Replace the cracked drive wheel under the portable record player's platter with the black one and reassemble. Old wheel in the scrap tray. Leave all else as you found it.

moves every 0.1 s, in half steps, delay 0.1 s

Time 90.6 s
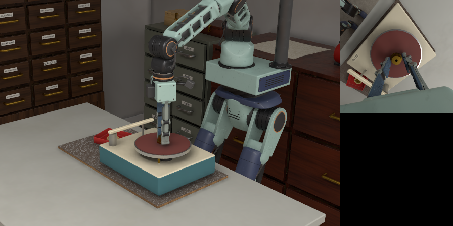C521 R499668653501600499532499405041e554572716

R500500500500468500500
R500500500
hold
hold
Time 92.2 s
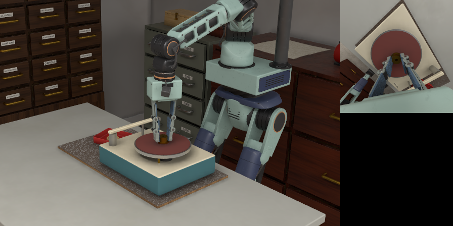C521 R499668652498600499401498487029e563578712

R500506503502616499500
R500506503503614498500
R500506503503616498500
R500506503502614499500
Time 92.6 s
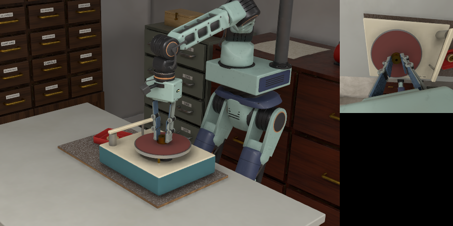C521 R499668652499600500418499557029e564581710

R500506503503614500500
R500506503503614500500
R500506503502616499500
R500506503502616499500
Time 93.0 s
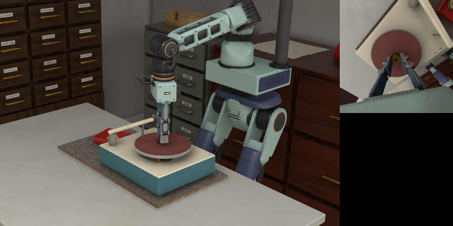C521 R499668652500600501498499600029e566586708

R500506503503614498500
R500506503504614499500
R500506503504614499500
R500506503503616498500
